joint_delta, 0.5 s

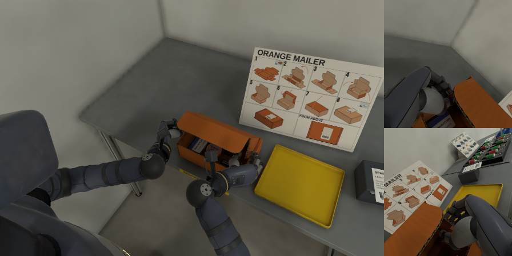R joints 20 18 -52 116 -40 -91 141, 547 -100 989, 86 28 -42, 31 -95 0, 24, tips 15 28 124, 21 67 125, 4 66 125, -12 67 122, -27 69 109. L joints 22 27 -52 119 -33 -86 144, 556 128 992, 85 -34 -41, -37 -93 0, 0, tips 16 -42 123, 20 -56 125, 4 -55 124, -13 -55 121, -27 -54 109. Torso joints 755. Base. Camera 111 -223 1675, 51 37 -78, 51 -86 -7

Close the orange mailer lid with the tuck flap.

R477531507572513484470502t500499500i500500500m500501500r500501500l500500500 L500500500497507500496500t500488495i500508497m500504498r500501500l500499499 B500500500
